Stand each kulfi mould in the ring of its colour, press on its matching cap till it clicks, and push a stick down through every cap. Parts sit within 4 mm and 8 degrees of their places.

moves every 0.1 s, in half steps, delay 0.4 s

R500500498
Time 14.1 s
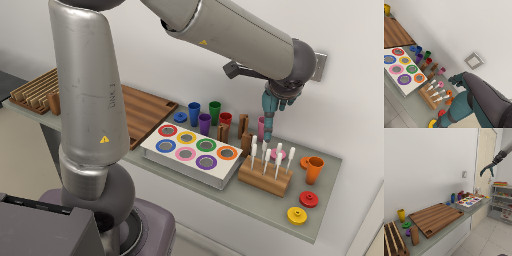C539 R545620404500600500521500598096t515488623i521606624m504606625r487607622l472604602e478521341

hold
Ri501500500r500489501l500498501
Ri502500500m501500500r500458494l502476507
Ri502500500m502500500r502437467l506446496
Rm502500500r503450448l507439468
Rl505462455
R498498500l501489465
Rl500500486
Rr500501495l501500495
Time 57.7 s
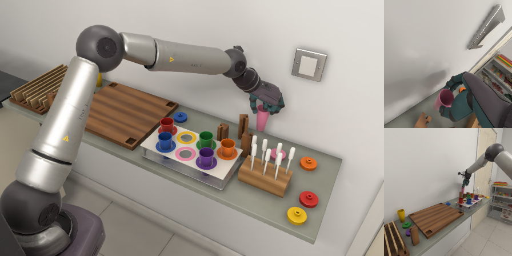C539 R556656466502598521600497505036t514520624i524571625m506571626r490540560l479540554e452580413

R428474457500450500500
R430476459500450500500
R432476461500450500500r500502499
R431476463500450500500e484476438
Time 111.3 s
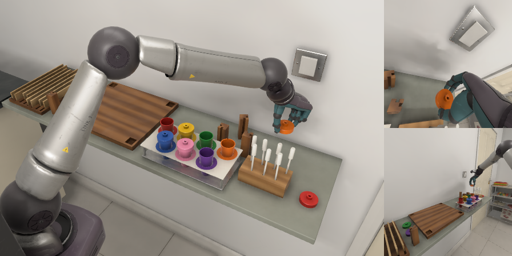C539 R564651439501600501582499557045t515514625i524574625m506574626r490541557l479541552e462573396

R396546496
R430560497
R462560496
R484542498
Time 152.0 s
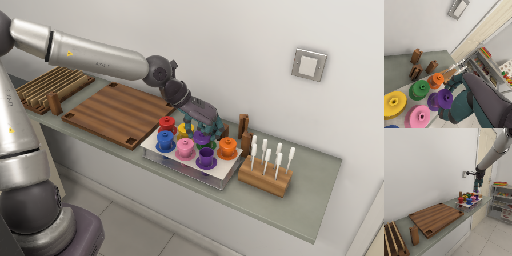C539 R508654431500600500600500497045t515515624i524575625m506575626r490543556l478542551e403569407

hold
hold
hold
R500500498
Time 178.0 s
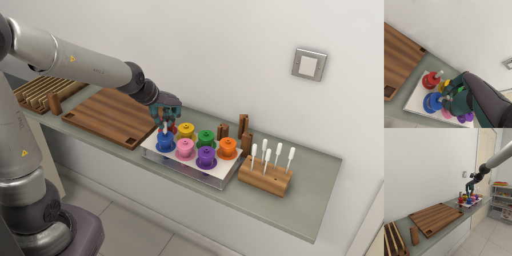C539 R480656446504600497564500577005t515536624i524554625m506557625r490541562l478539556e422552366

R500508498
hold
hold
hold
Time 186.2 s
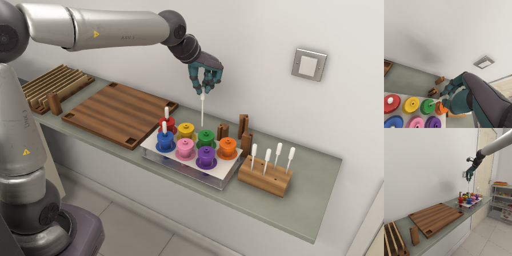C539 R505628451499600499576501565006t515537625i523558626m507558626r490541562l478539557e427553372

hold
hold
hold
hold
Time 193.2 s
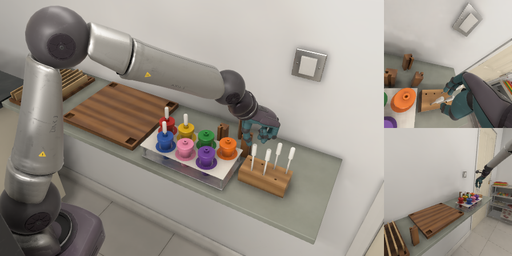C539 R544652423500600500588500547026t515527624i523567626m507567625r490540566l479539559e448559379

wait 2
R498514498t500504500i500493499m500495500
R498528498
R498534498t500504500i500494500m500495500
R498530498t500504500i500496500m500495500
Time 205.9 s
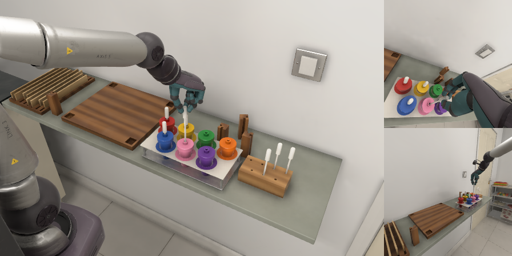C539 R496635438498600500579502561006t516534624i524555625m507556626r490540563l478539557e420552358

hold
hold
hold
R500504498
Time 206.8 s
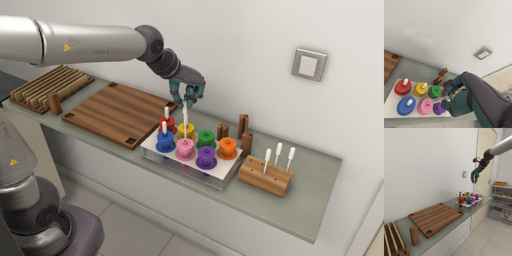C539 R496632438498600500579501561006t516534624i524555625m507556626r490540563l478539557e419552357

hold
R500508498
R500502498
hold
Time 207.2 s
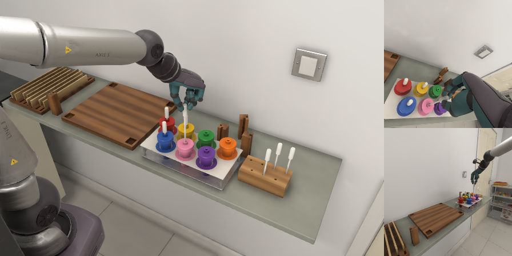C539 R496634438498600501579501561006t515534624i524555625m507556626r490540563l478539557e419552358

hold
R500514498
R498532498
R498556498t501503500
R500572500
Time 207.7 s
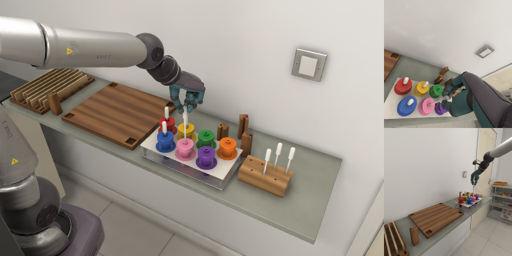C539 R496636438498600501579501561006t515534624i524555625m507556626r490540563l478539557e420552358

R500580500
R500580498
R500566498
R500550498
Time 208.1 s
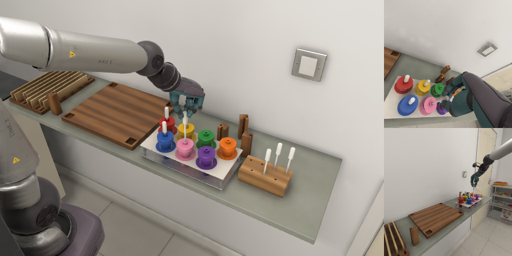C539 R496642438498600501579501561006t515534625i524555625m507556626r490540563l478539557e421552360

R500530498
hold
hold
hold
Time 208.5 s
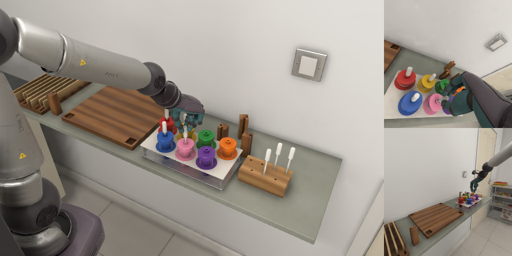C539 R496654438498600501579501561006t515534625i524555625m507556626r490540563l478539557e425552366

R500498498
R498492498
R498492498498500496500
R498494498497500494500
R498496498497500494500
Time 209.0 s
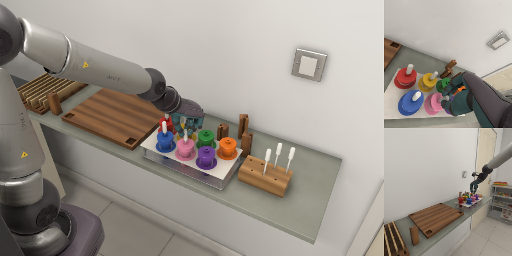C539 R496657438498600501579501561006t515534625i524555625m507555625r490540563l478539557e426553368

R498498498
R500504498
R500508498
R500508498
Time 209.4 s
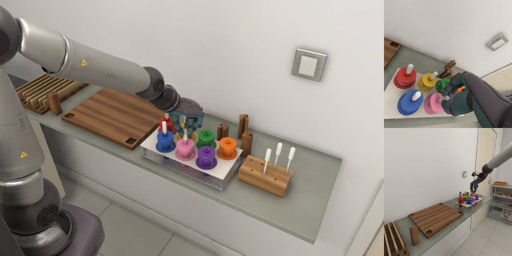C539 R496656438500600500579500561006t516534625i524555625m507556626r490540563l478539557e425553368

hold
hold
R500496498
R500492498
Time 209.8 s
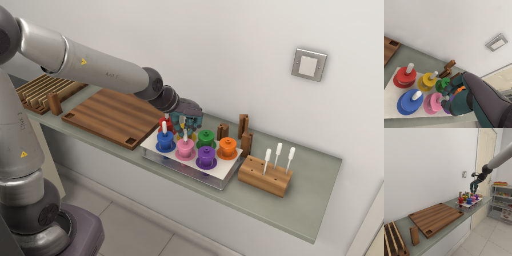C539 R496656438501600499579499561006t516534625i524555625m507556626r490540563l478539557e425553368

R500492498497500494500
R500494500495500487500
hold
hold
R500504498
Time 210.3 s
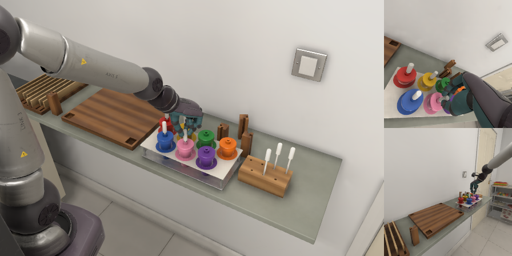C539 R496656438501600499579499561006t516534625i524555625m507556626r490540563l478539557e425553368

R500508498
hold
R500504500
hold
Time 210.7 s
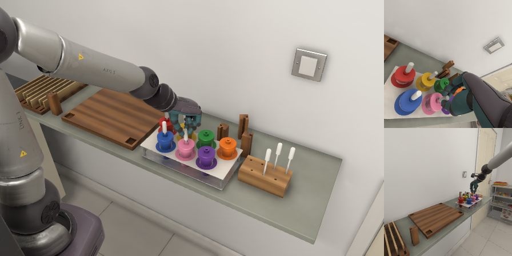C539 R496656438507600497579497561006t516534625i524555625m507556626r490540563l478539557e424553368

hold
hold
Rt500502499i499499500m500499500
Rt500501500i499500500
Rt500499500i500501500m500501500
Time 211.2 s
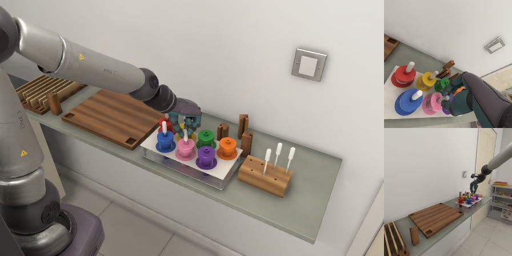C539 R496657438507600497579496561006t516534625i524555625m507555626r490540563l478539557e424553369

Rt500497500i501503500m500504500
Rt500495500i501505500m500506500
Rt500491500i500511500m500511500r500500501l500500501
Rt500495500m500508500r500500502l500500502
R500498498
Rr500500502
Rt500501500l501500501
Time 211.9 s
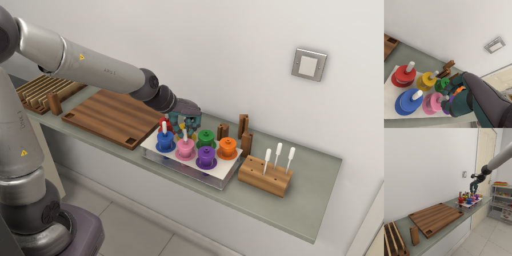C539 R496657438507600497579497561012t515531625i524558625m507559626r490540563l478539557e424553369

R500496498
R500476498
R504456496
R531442487
R565446476502502500500
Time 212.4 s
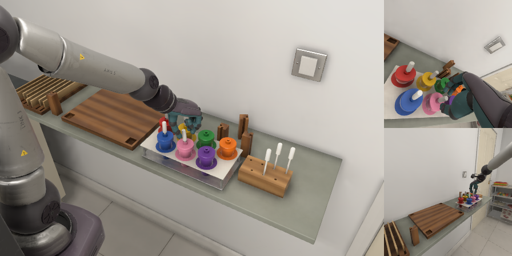C539 R496657438507600497579497561026t515526625i524567625m507567626r490540565l478539559e424553369

R600464464502506502500
R623484456502508504500
R634498451501510506500
R638504451503512506500
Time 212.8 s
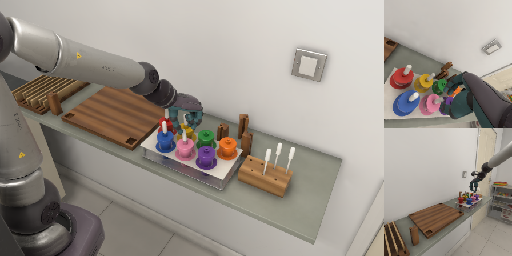C539 R497651437507600497579496561025t515527625i524567625m507567626r490540566l479539559e423552366

R640504450504512504500
R638504449504512504500
R636504449504512504500
R627506454504510502500
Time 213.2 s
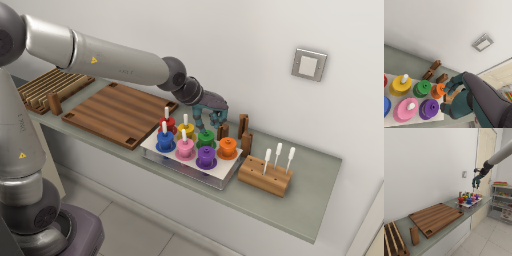C539 R515647431504600497582498557025t515527625i524567625m507567626r490540566l479539559e429553370

R600518464
R567526475502504500500
R534524485
hold
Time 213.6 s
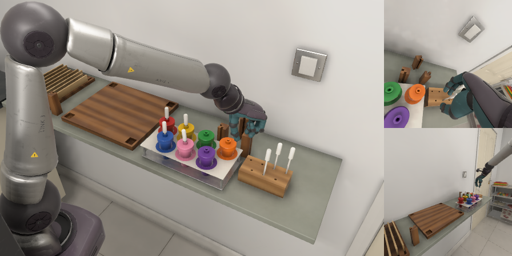C539 R535648424501600499585500552025t515527625i524567625m507567626r490540566l479539559e443557375

hold
hold
hold
hold
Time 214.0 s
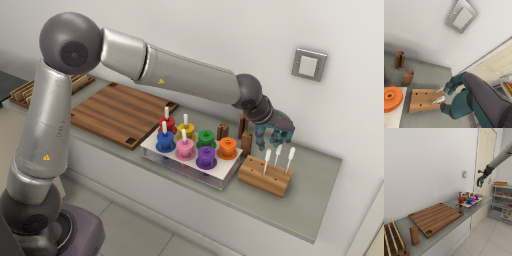C539 R552651418500600500587500549025t515527625i524567625m507567626r490540566l479539559e454561377

hold
R496496498
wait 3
R498514500t500506500i500495500m499494500
R498526500
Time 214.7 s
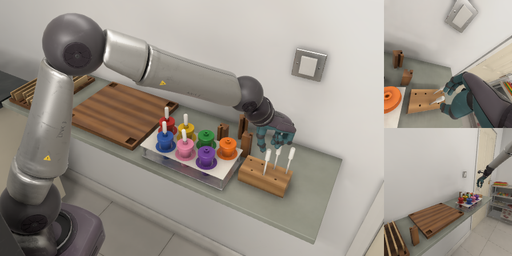C539 R552652418500600500587500549025t515527625i524567625m507567626r490540566l479539559e455561377

R500534500t500506500i500495500m500494500
R500528498t500506500i500494500m500494500
R498518498t500506500i500495500m500494500
Rt500506500i500494500m500494500
Rt500502500i500494500m500494500
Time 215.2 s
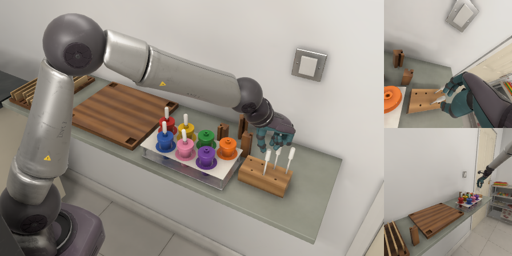C539 R552654418500600500587500549017t515531625i524563626m506562626r490540566l479539559e455562377

Rt500505498i499498499m500498499
Rt500505498r500500498l500500499
R498498500l500500498
R498480500m500499499r500500497
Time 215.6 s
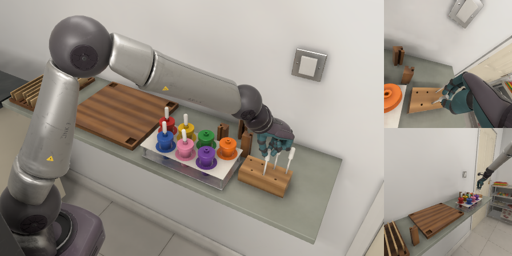C539 R552657418500600500587500549006t515536625i524558626m506556626r490540566l479539559e457563377

R498458500
R498434498
R496418500
R483404508500498500500
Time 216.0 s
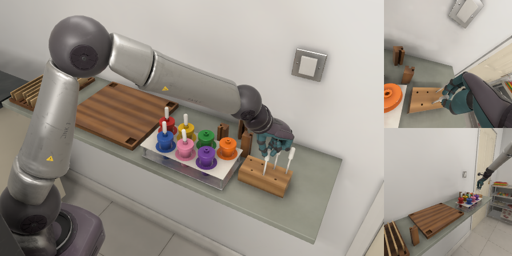C539 R552657418500600500587500549005t515537625i524558626m506556626r490540564l479539558e457563377

R466396523500496500500
R438410540500492500500
R414432554500490498500
R399458566500486498500
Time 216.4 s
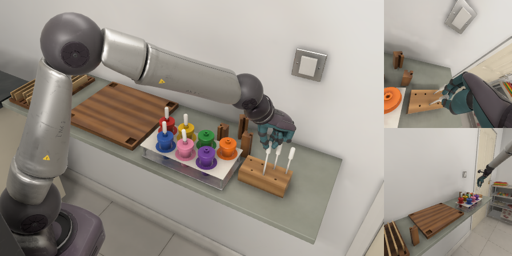C539 R552649418500600500587500549005t515537625i524558626m506556626r490540563l479539557e453561377

R392472572500486498500
R390478573500484498500
R388480573500486498500
R393482570502486498500
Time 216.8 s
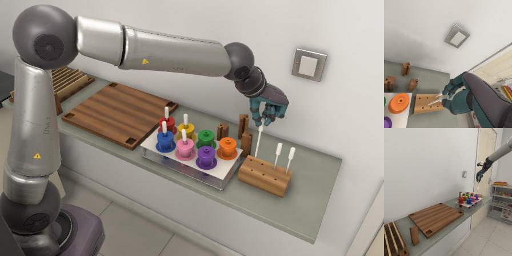C539 R544634424500600500586500552005t515537625i524558626m506556626r490540563l479539557e444557375

R399486566502488498500
R423500551
R446516535500494500500
R472518517
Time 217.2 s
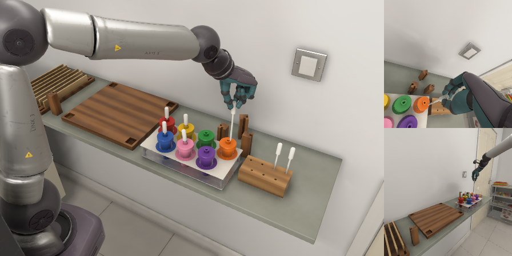C539 R526630437502600500581498559005t515537625i524558626m506556626r490540563l479539557e433554372

hold
hold
hold
hold
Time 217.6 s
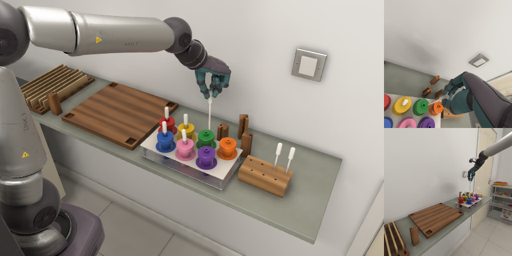C539 R512629446503600501578497563005t515537625i524558626m506556626r490540563l479539557e428553369

hold
hold
R500500498
R502500498
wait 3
R500504496
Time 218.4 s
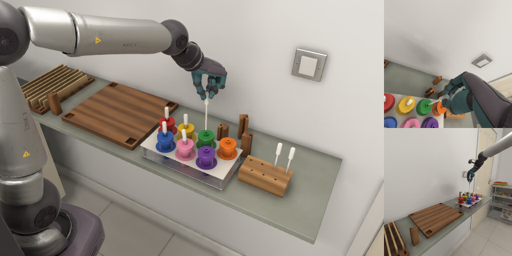C539 R511631447503600501577497564005t515537625i524558626m506556626r490540563l479539557e428553370

R500508496
R500512496
R500514496
R500518496
R498518496
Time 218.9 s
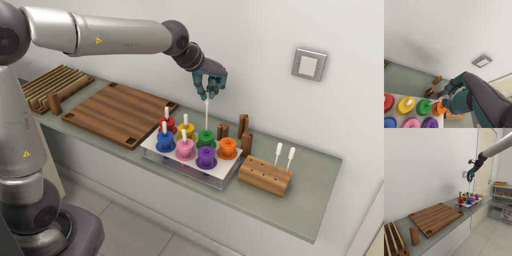C539 R511631447503600501577497564005t515537625i524558626m506556626r490540563l479539557e428553370

R498514498
hold
hold
hold
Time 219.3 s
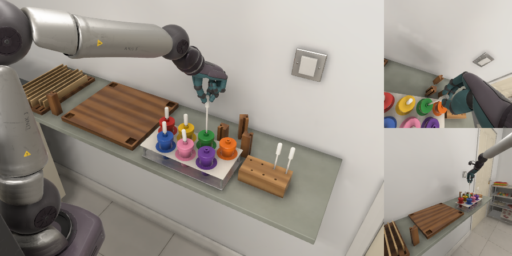C539 R511634447503600501577497564005t515537625i524558626m506556626r490540563l479539557e429553370

hold
R500514498
R502532498
R502556498498500502500
R500572498
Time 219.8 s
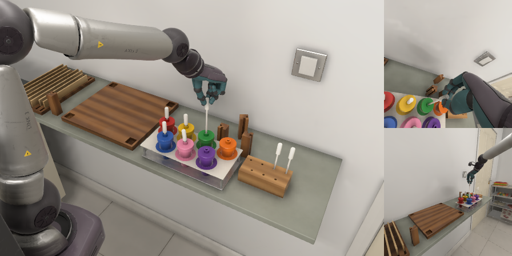C539 R511635447503600501577497564005t515537625i524558626m506556626r490540563l479539557e429553371

R500580498
R500580498
R500566498
R498550498
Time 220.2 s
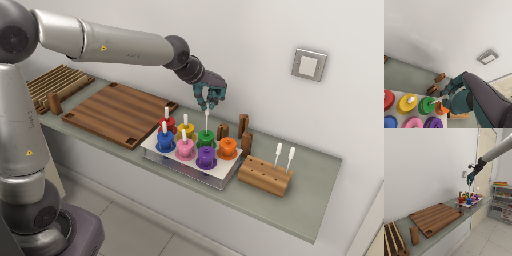C539 R511641447502600501577498564005t515537625i524558626m506556626r490540563l479539557e430554372

R498528498
R498514498
hold
hold
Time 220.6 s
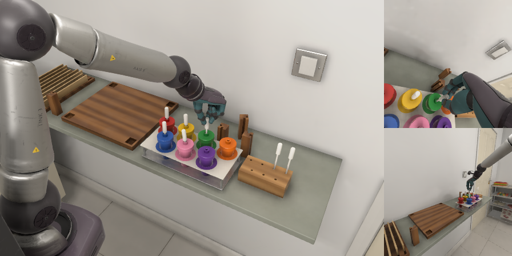C539 R511653447502600500577499564005t515537625i524558626m506556626r490540563l479539557e434555377

Rt500502499l500500499
Rt500501500i500499500m500499500l500500499
Rt500499500i500501500m500501500l500500501
Rt500497500i500504500m500504500l500500501
Rt500495500i500506500m500506500
Rt500490500i500510500m500511500r500500502l500500501
Rt500493500i500506500m500508500
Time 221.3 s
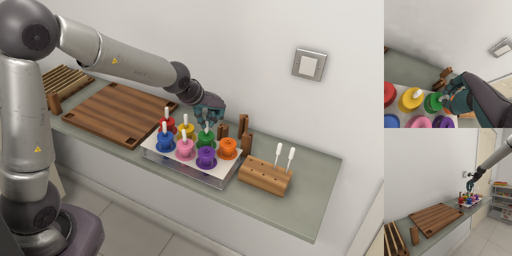C539 R511656447502600500577498564006t515536625i524558626m506556626r490540563l478539556e435556379

Rr500500502l501500501
Rm500501500r500500502l501500501
Ri500499500
R500494498l500500501
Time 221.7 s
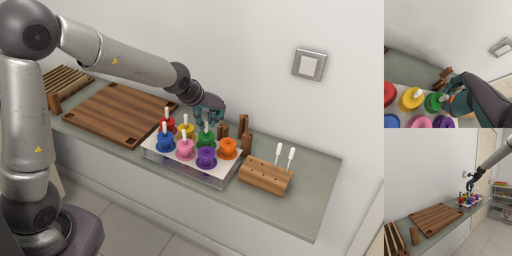C539 R511657447502600500577498564022t515529625i524566626m506565626r490540564l478539558e436556379

R500478498
R496460496
R478446484
R453444469500498502500
R426460454500496502500
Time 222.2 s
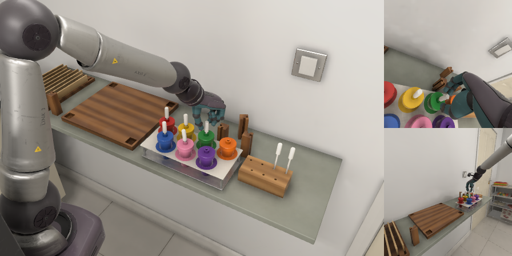C539 R511657447502600500577498564025t515527625i524567625m506567626r490540566l479539559e435556379

R413482449500494502500
R424508456
R447524469500496502500
R474524483
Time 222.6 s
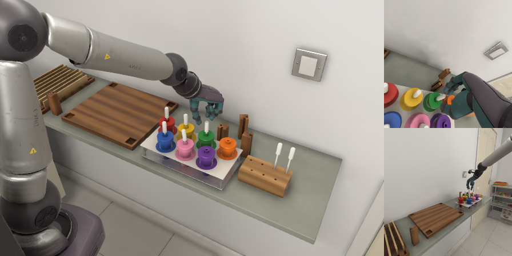C539 R508649445502600500577498564025t515527625i524566625m506567626r490540566l478539560e431554374

hold
hold
hold
R500500498
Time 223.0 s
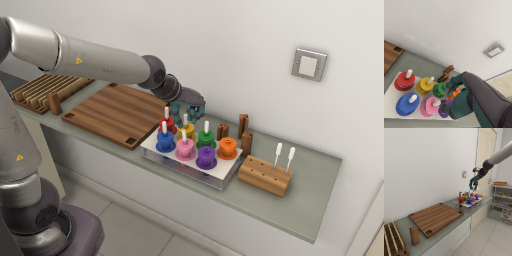C539 R496648438501600500575499566025t515527625i524566625m506567626r490540566l478539560e423552363

hold
R500508498t500506500i500495500m500494500
R500522498500500502500
R500530500t500506500i500494500m500494500
R500532500t500506500i500494500m500494500
R500524498t500505500i500494500m500494500
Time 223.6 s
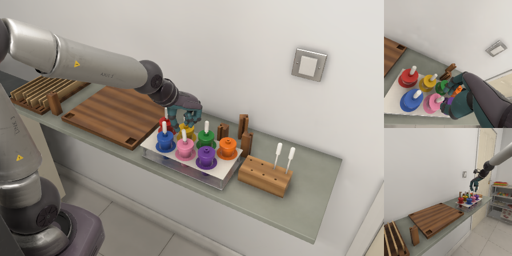C539 R494650437500600500575499566025t515527625i524566625m506567626r490540566l478539560e423552363

Rt500506500i500494500m500494500
Rt500501500
Rt500504498i499498499m500499499r500500499l501500499
Rr500500498l501500498
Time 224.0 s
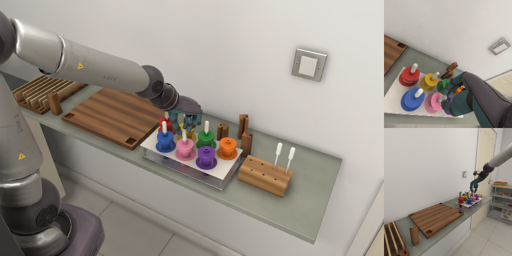C539 R494654437500600500575500566013t515533625i524561626m506561626r490540566l478539560e424552366

hold
Rt501504499r500501498l500500498
hold
hold
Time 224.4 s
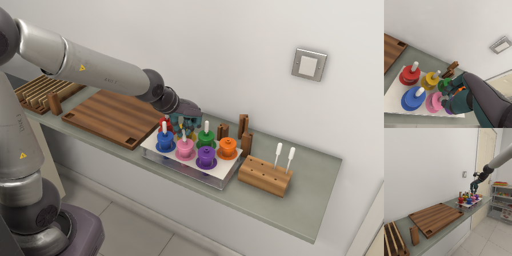C539 R494656437500600500575500566005t515535625i524556626m506555626r490540566l479539559e425552367

R500494500
R500490500
R504490498502500504500
R508494499505500509500
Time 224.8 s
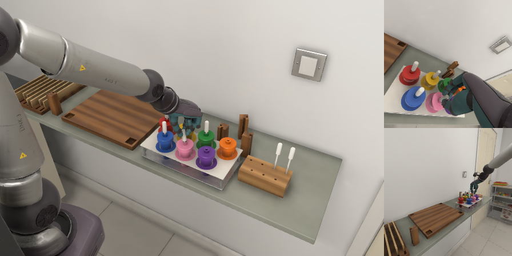C539 R494656437500600500575500566006t515536624i524557626m506556625r490541563l479539557e425552367

R508498497
hold
R502504498
R500508500
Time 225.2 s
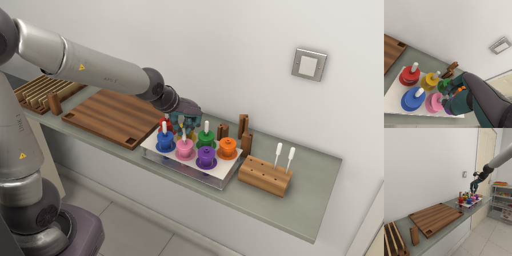C539 R494655437499600500575500566006t515536624i524557626m506556625r490541563l479539557e425552366

hold
hold
hold
hold
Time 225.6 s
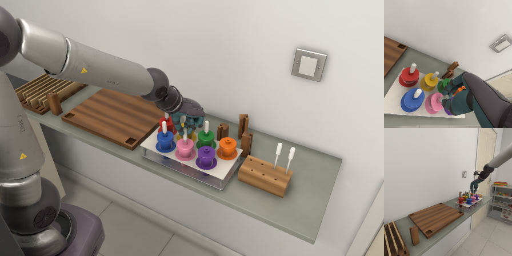C539 R495655437496600502575502566006t515536624i524557626m506556625r490541563l479539557e426553366

R500496498
R500492496502500500500
R498490496504500496500
R499494494507500493500
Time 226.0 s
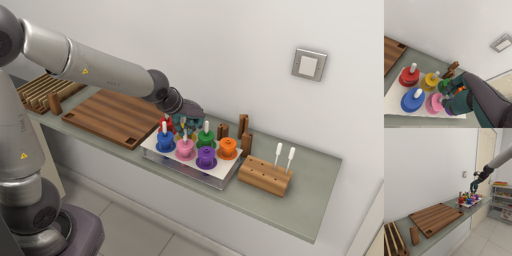C539 R495656438496600502575502566006t515536624i524557626m506556625r490541563l479539557e426553367

hold
hold
R500504498
R500508498
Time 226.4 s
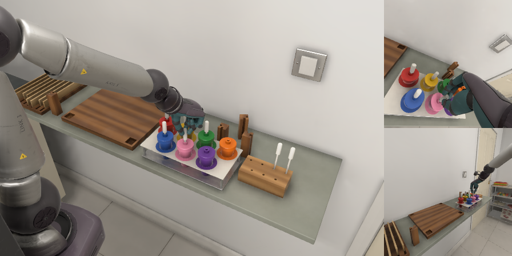C539 R495655437497600504575500566006t515536624i524557626m506556625r490541563l479539557e426553366

R498508498
hold
hold
hold
